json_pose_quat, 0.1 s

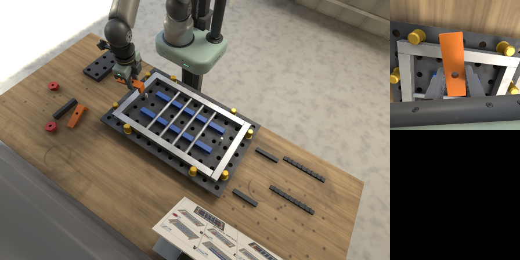R 460 85 144, -3 -1 -100, -97 -23 3, 30. Base. Camera 829 557 807, -44 -22 -87, -55 83 7
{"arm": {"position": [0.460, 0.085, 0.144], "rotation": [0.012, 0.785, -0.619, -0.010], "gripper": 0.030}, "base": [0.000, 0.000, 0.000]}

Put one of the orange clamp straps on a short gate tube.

{"arm": {"position": [0.450, 0.113, 0.142], "rotation": [0.003, 0.739, -0.674, -0.003], "gripper": 0.000}}
